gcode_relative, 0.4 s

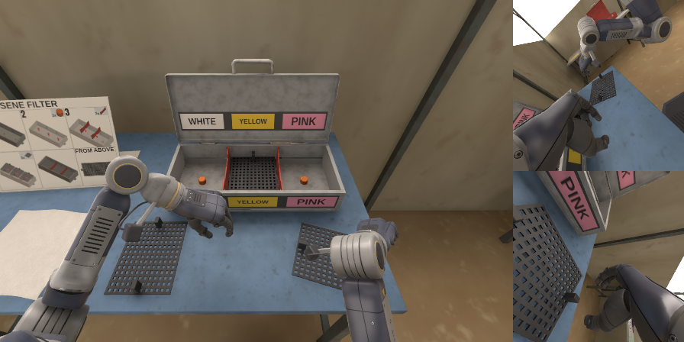R 367 -299 85, -11 -57 -81, 96 -26 5, 62, tips 15 9 125, 23 86 126, 6 85 126, -10 40 66, -22 39 59. L 388 89 133, 0 -16 -99, -1 99 -16, 18, tips 15 -24 124, 16 -69 126, 6 -44 74, -10 -40 66, -22 -39 60. Base. Head 0 45. Camera 114 0 616, 71 0 -71, 0 -100 0

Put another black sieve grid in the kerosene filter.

T1 G91 G1 X-0.9 Y-0.2 Z-19.7 A0.0 B0.0 C0.0 S28.8
T1 M100 (thumb) -0.1 10.8 0.0
T1 M100 (index) 0.0 -14.2 -0.1
T1 M100 (middle) 0.0 -14.8 0.1
T2 G91 G1 X0.0 Y0.0 Z0.0 A0.0 B0.0 C0.0 S17.6
